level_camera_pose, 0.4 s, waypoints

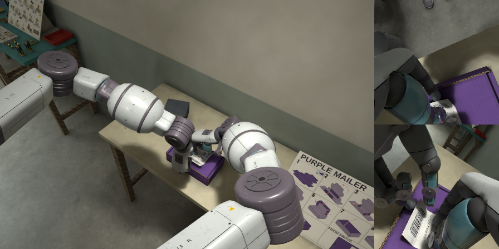R 83 925 646, -3 100 -3, -79 0 62, 5, tips 21 39 153, 24 76 155, 9 54 93. L 35 903 610, 39 70 60, 23 -70 68, 5, tips 21 -40 153, 24 -76 155, 9 -54 93. Base. Camera 1809, 2 75 66, 100 -3 0
R521731412497600497421500562005t500500500i500500500m500500500 L509726403539570560523430568005t500500500i500500500m500500500 B500500500

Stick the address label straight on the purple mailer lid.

R523733415498600496421500562012t499498501i499509502 L500721402538571559523430568012t500507500i499494499m500501500
